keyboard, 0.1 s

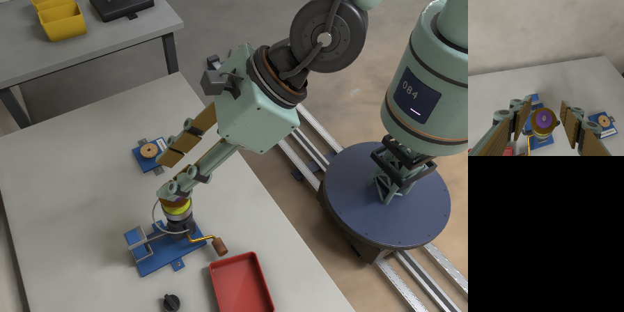R -106 534 366, -65 76 -9, -13 0 99, 57. Camera 1582, 0 80 60, 100 0 0

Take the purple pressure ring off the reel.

-
